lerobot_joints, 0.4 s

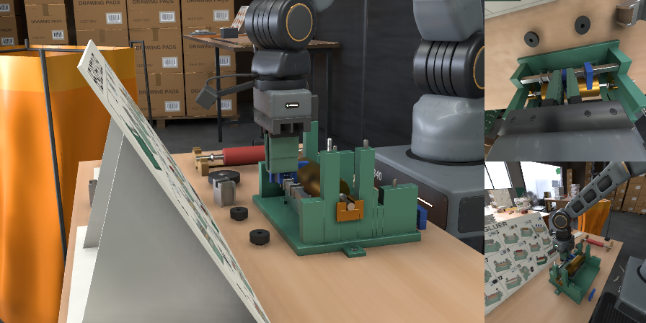R joints -26 21 109 0 50 26, 445 185 93, 0 0 -100, 0 -100 0, 9. Torso joints 428. Base. Camera 675 927 297, -22 -94 -25, -97 23 -3
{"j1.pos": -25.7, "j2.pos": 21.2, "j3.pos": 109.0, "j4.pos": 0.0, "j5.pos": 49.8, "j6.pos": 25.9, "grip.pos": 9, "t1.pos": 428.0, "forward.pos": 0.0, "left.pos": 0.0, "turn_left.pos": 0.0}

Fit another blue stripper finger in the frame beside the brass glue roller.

{"j1.pos": -25.7, "j2.pos": 22.3, "j3.pos": 109.5, "j4.pos": 0.0, "j5.pos": 48.3, "j6.pos": 25.9, "grip.pos": 0, "t1.pos": 428.0, "forward.pos": 0.0, "left.pos": 0.0, "turn_left.pos": 0.0}
